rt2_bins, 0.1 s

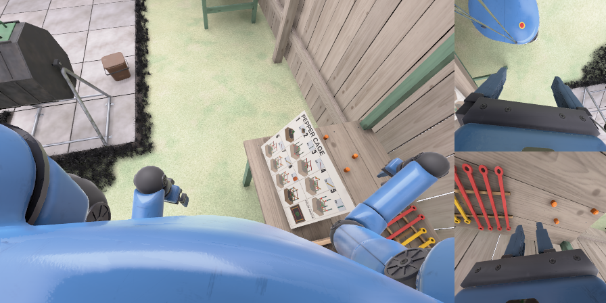R 460 -547 875, 19 -15 -97, 61 79 0, 27. L 212 238 900, 0 0 -100, 0 100 0, 94. Base. Camera 92 12 1618, 43 9 -90, 19 -98 0

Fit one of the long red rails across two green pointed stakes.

0 123 118 116 128 128 120 182 128 128 128 128 128 128 0 128 128 128
